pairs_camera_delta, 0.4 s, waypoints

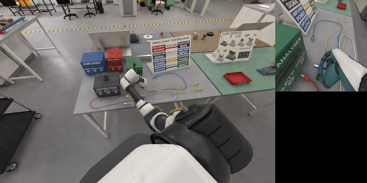R 19 -66 851, -23 25 94, 97 4 23, 2, tips 18 34 107, 20 56 109, 7 45 63, -10 43 56, -22 42 51. Base. Head -38 52. Camera 1536, 0 -61 -79

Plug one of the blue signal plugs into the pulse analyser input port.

position x=-2 y=-15 z=+10 rotation rx=-4.5 ry=+1.9 rz=+1.7 grip=-2 thumb thumb_x=+2 thumb_y=+8 thumb_z=-4 index index_x=+0 index_y=-9 index_z=-5 middle middle_x=+0 middle_y=-1 middle_z=+0 ring ring_x=+0 ring_y=+0 ring_z=+0 little little_x=+1 little_y=-1 little_z=+1 | base forward=+0 left=+0 turn_left=+0.0
